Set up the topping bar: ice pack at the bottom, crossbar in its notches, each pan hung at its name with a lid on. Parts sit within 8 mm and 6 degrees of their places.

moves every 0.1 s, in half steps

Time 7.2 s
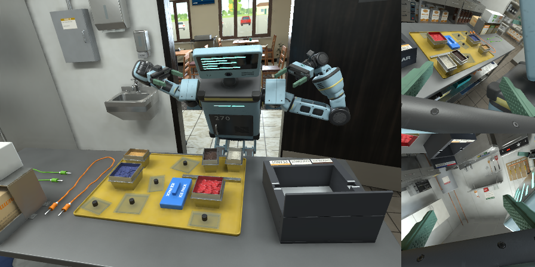C527 R464570528576516438564485575110e407587634 L595580526414531460453481586110e674632534

hold
R500496500e503490503 L500496500
R499484502e510472509 L499486502e500486500
R501470502e513452512 L501472502e501472502
R501458502e514440510 L501458502e503460505
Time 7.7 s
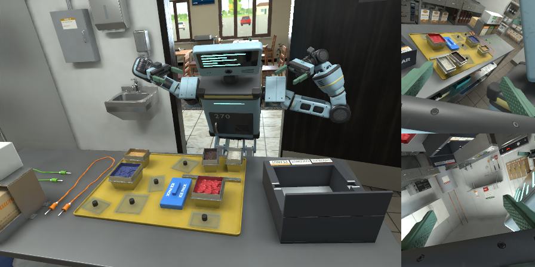C527 R464565529577516438564485575110e409581635 L595576527414531460453481586110e674629534

R501446502498500499500e514434510 L501448502498500499500e504448507
R499446502e512436508 L499446502e504448507
R499450502e511440507 L500450500e503452505
R500456500499500502500e507446504 L500456500499500502500e501458504
R500462500e505452504 L500462500e499466504
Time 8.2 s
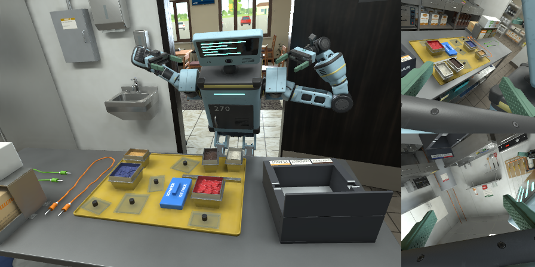C527 R464551529576516438564486575110e412564637 L595562527414530460453482587110e675615536

R500462500e505454505 L500464500e498466501
R499462502e505452505 L499462502e499464504
R502462501e505450505 L501462502e498462506
R500464500e503448505 L500464500e499464504
R501466498e503448503 L501464498e497466503
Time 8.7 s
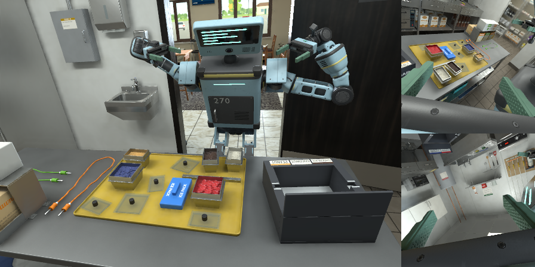C527 R464541529576516437564487575110e413550638 L595552527414530460453482587110e675605537

R499470496e501448502 L499468496e495470505
R498482493502500499500e500452500 L499480496502500499500e489482501
R498496493e501468498 L498494493e492494500
hold
R499504498
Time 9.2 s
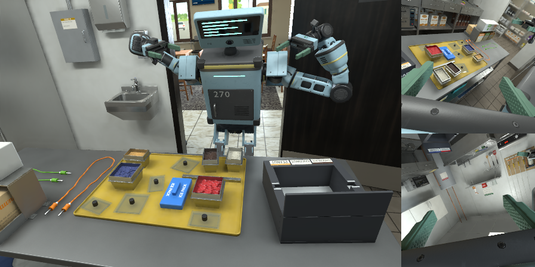C527 R464538528577516438564485575110e413540638 L594549526414531460453481586110e673602537

hold
L501498502
hold
hold
R496500501498500501500
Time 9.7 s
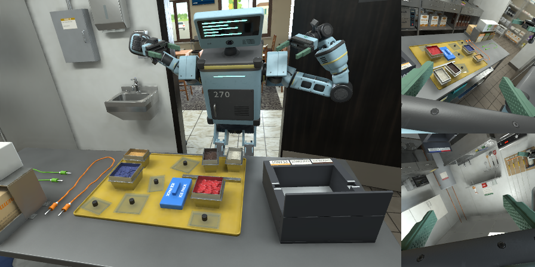C527 R464538528577516438564486575110e413541638 L595548526414531460453481586110e673601537

R488502499495500505500
R480506499492500506500e490516499
R474510497492500508500e484526498
R469516493489500511500e483530495
R463520490486500513500e481534495
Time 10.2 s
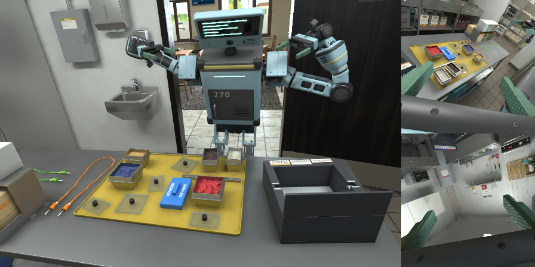C527 R457541527575517436565497576110e410546638 L595549526414531460453481586110e673601537

R459524489484500514500e479540494
R454530487483502518500e477544492
R451538482482502520500e477550487
R450546478482500522500e476554483
R450556472483500524500e475558477
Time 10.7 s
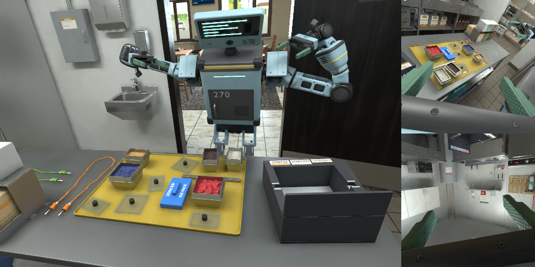C527 R444552522572519433563522574110e404559634 L595548526414531460453481586110e673601537

R451560468482500526500e477560471
R452570462484500529500e478562465
R456578457483498531500e480566459
R462586450485496533500e484568452
R470594444486496536500e486568446
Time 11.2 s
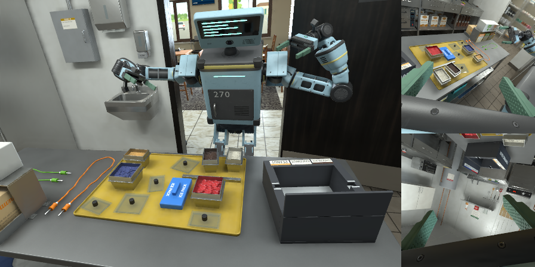C527 R432573510567529431550550570110e398577624 L595548526414531460453481586110e673601537

R475598439487496538500e492568440
R485598436489494541500e496560432
R494602432491490541500e501556430
R503602428490488543500
R512602427491486547500
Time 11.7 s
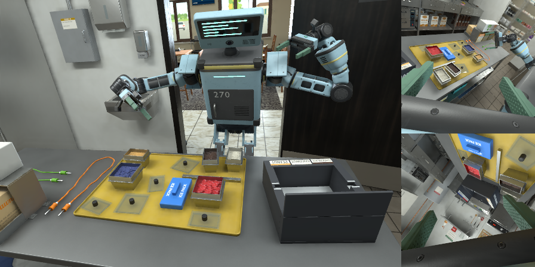C527 R430601492559547434519571567110e397594605 L595548526414531460453481586110e673601538

R520600427493484550500
R526594426493484550500
R530586427494482550500
R534578428494480552500
R538570430491478554500
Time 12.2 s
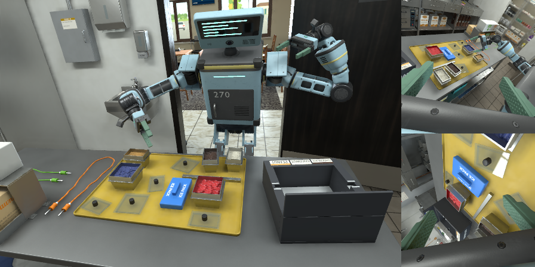C527 R437623474545566440475574563110e404604582 L595548526414531460453481586110e673601538

R541560433491478554500
R542548437494478552500
R542538439492478552500e547508428
R541528443490480551500e547508434
R540518447491480549500e546500438
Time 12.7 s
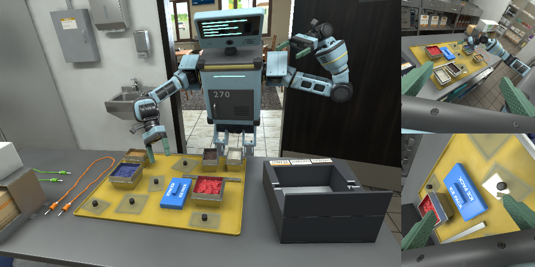C527 R450637455519579442427551545110e416607561 L595548526414531460453481586110e673601537

R539510450491480547500e544496444
R537502454492482545500e543494448
R534498458493484542500e541492455
R531492463492486537500e540492461
R530486467491488533500e536490468
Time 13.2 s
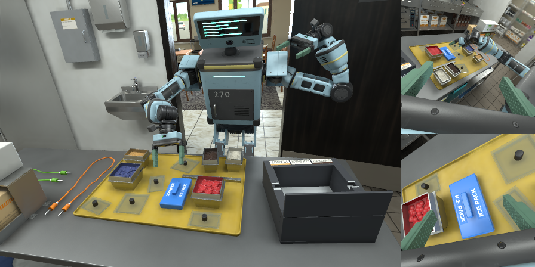C527 R458636444499578438407522530110e427605547 L595548526414531460453481586110e673601538

R526490474494490529500e530492473
R523488477493490525500e525494476
R519488482494492521500e521494483
R514490487496494515500e516494488
R511494491497496510500
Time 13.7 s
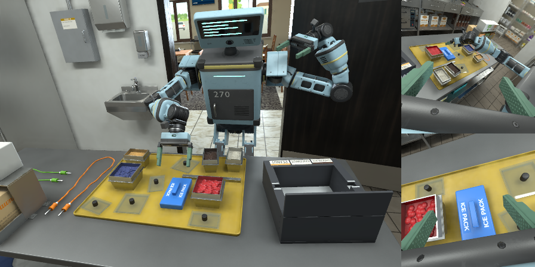C527 R464633438487573433402501520110e434603542 L595548526414531460453481586110e673601537

hold
R501496498
R500498500
hold
hold
R499524489499500502460
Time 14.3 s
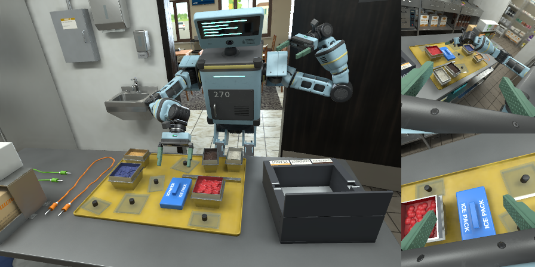C527 R465633437486573433402500520110e435603541 L595548526414531460453481586110e673601537

R496548478499500502460
R495570474499500502460
R495578474500500500460
R497578482500502500463
R498568493
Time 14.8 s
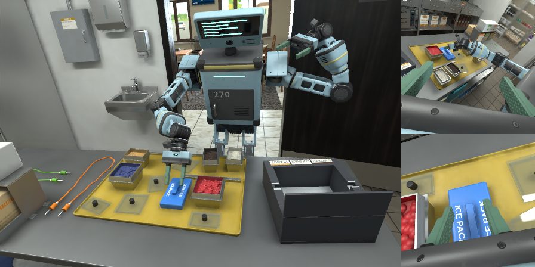C527 R464652431485573433402499521042e442609539 L595548526414531460453481586110e673601537

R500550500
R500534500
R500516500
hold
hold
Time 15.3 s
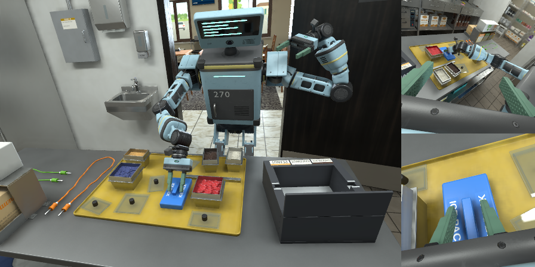C527 R464659431485572433402499521040e443613540 L595548526414531460453481586110e673601537

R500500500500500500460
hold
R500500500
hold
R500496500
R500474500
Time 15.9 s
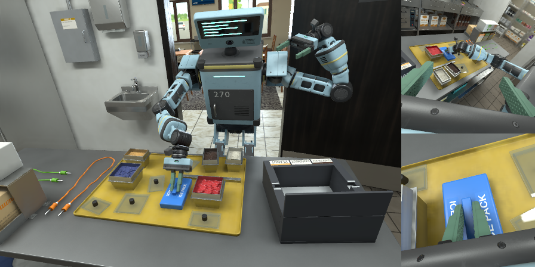C527 R464659431485572433402499521016e443613540 L595548526414531460453481586110e673601537

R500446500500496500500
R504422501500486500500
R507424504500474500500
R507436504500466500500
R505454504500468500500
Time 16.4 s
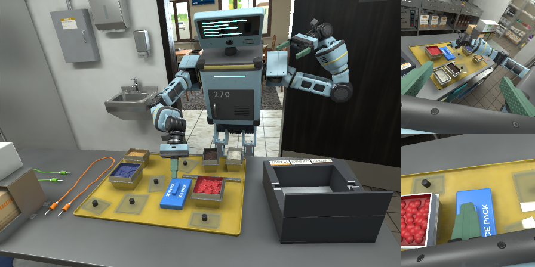C527 R465641432497572431400499504000e437605541 L595548526414531460453481586110e673601537

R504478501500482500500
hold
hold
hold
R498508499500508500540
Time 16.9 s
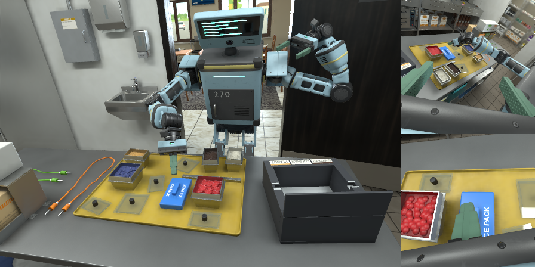C527 R465638432502572431400499496000e435604541 L595548526414531460453481586110e673601537

R497518497500516500500
R495522495500524500500
R493522494500528500500
R495536496500524500500
R495554496500516500500
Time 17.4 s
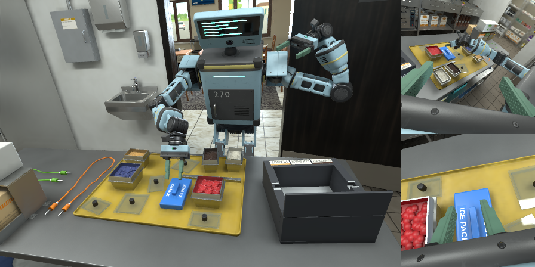C527 R464645431488572432401499516040e440607539 L595548526414531460453481586110e673601537

R499562498500508500500
R498560499
R500548500
R500532500
R500514500
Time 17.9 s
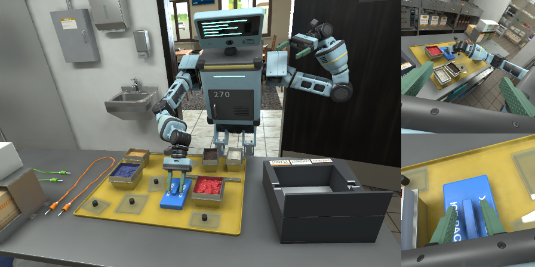C527 R464659430486572432402499520040e444613539 L595548526414531460453481586110e673601537

R499506502
hold
hold
R499506502502500499460
hold
hold
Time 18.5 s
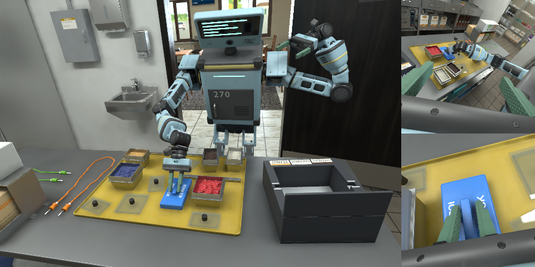C527 R463659431486572432402499520019e444613540 L595548526414531460453481586110e673601537

hold
hold
hold
R500498500
R500482500
R502458501500498500500
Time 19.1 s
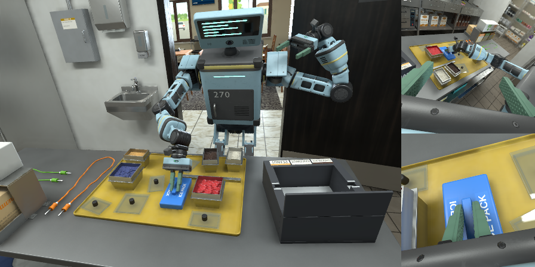C527 R463657431486573433402499520016e443613540 L595548526414531460453481586110e673601537

R502430499500492500500
R506426502500484500500
R506436502498474499500
R507452504500466500500
R507456506500464500500
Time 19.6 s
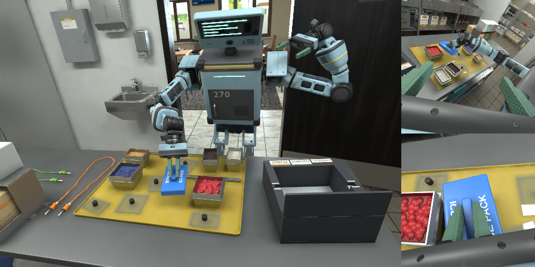C527 R465641431501573432400499497016e437606540 L595548526414531460453481586110e673601537

R509456507498464499500
R508458508498466499500
R511460511500466500500
R511460511500464500500
R511460513500464500500
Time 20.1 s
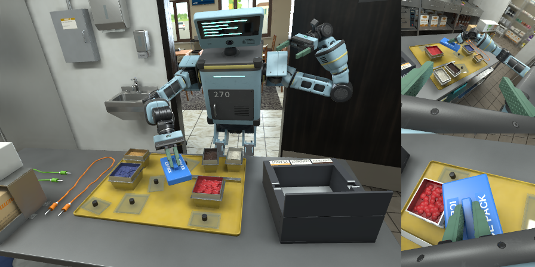C527 R468630434524573436407500464016e432601542 L595548526414531460453481586110e673601537

R512462518500464500500
R511462522500466500500
R512466524500466500500
R515470529500464500500
R516474533499464502500
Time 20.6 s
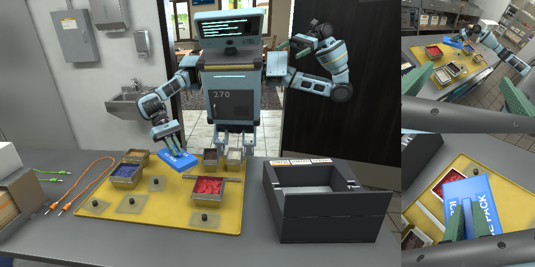C527 R471621440544573448424500435016e430597543 L595548526414531460453481586110e673601537

R517478536499466502500
R519482538500466500500
R518486540500466500500
R517488542500466500500
R517498542500470500500
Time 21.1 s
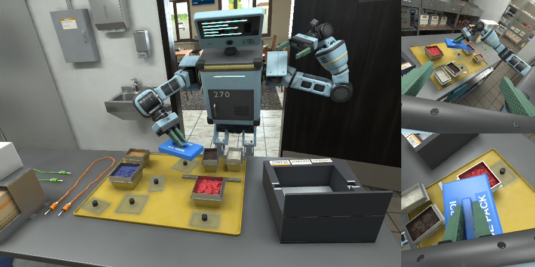C527 R476617451558573464448500414016e429597544 L595548526414531460453481586110e673601537

R515510537500478500500
R510514525500488500500
R503506511
R501500502
hold
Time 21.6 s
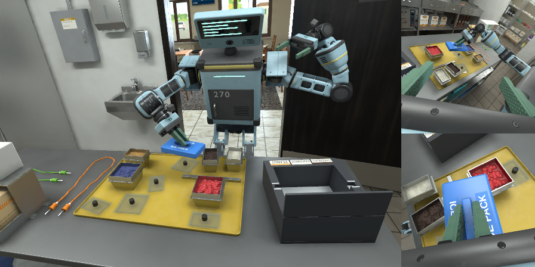C527 R478620456561573469455500411016e427599545 L595548526414531460453481586110e673601537

hold
B501501502
B503505506
B507511512
B511516519
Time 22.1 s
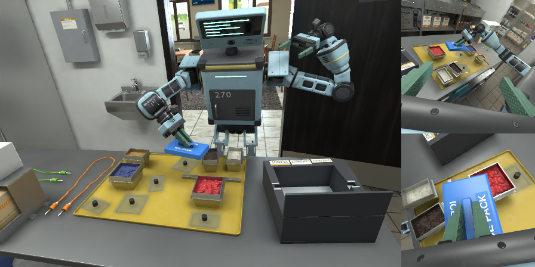C527 R484619452562573470457500410016e430599541 L599548525415531458451482585110e676601538

R505498497 B514521525
B516526530
B519530535
B520533539
B521535541
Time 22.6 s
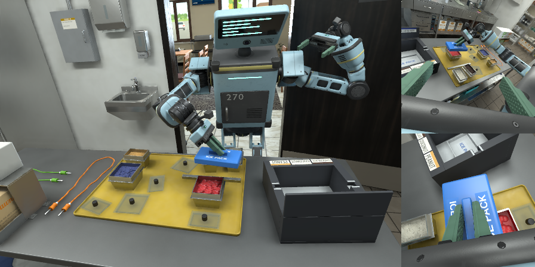C527 R518620432565573479469500405016e451599516 L622548520421531447440481578110e695601542

B522536542
B523537543
B523536542
B522535541
B520532538
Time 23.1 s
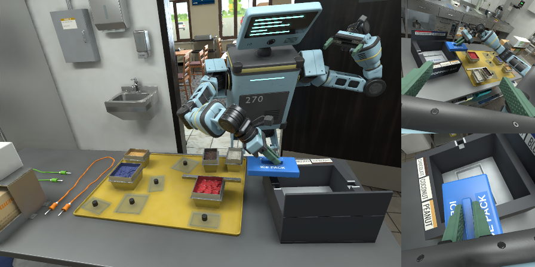C527 R562620413567573490485500401016e483599486 L651548517430531435429481568110e720601551

B518529535
B516525530
B513521525
B510516519
B507511512
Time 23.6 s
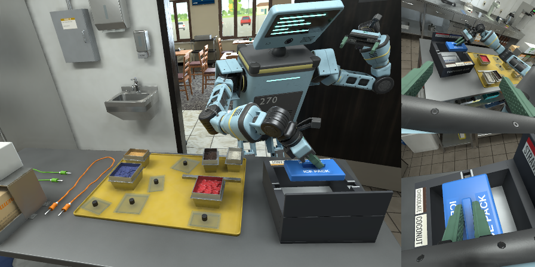C527 R591620406568573496495500400016e507599469 L669548518437531429422481560110e735601559

B503505506
hold
hold
hold
hold
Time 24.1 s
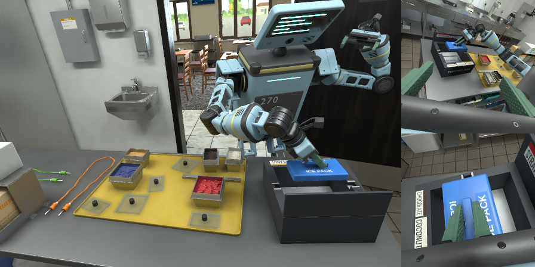C527 R591619406568573496495500400016e509599467 L669548518438531428422481560110e736601560

hold
hold
hold
hold
hold
R501524496
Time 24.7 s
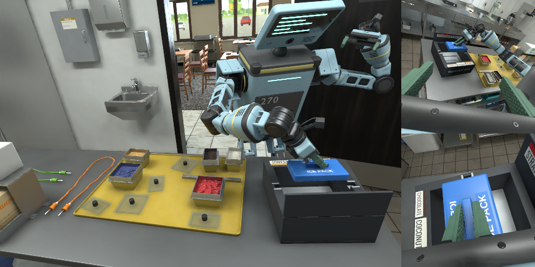C527 R592620406568573497495500400016e509599467 L669548518438531428422481560110e736601560

R502552492
R502576494
R499584498
R498592499
R500590500
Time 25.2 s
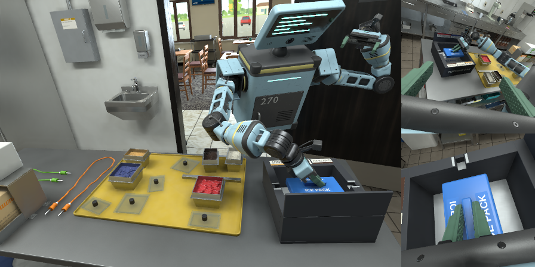C527 R592637405568573497495500400016e510608470 L669548518438531428422481560110e736601560

R500580500
R498568499
R500546500
R499528502
R498512501
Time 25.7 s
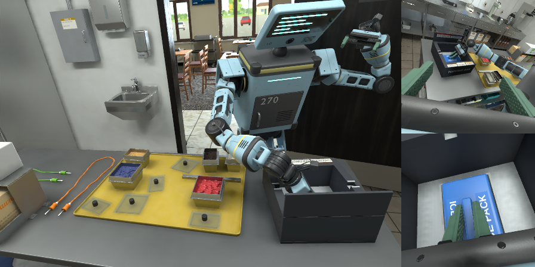C527 R592656405568573497496500400016e513615472 L669548518438531428422481560110e736601560

hold
hold
R500504500500500500514
hold
hold
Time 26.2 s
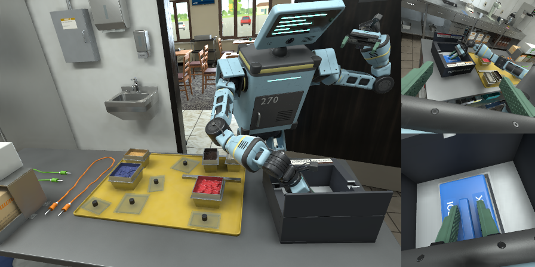C527 R592656405569573496495500400029e513615472 L669548518438531428422481560110e736601560

hold
R499500502
R499478502
R499452502
R490424508499500502500
R474418518501500504500
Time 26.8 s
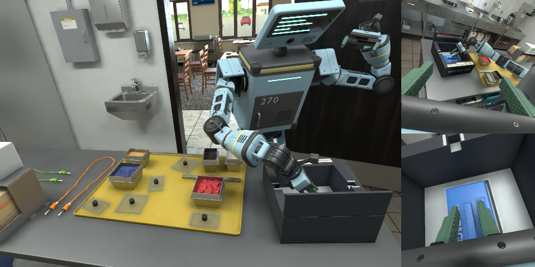C527 R591647406568573497495500400030e510611471 L669548518438531428422481560110e736601560

R453424529501502511500
R436440543502504515503
R424456550502506517500
R417470552503506519500
R414480555503504519500
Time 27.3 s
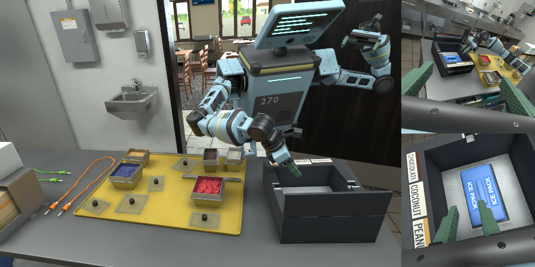C527 R573632417557582494491500400033e491603476 L669548518437531428422481560110e736601560

R414486557503504519503
R414492557503504519500
R412496557503506519500
R412502557505506520500
R412504557505504520500
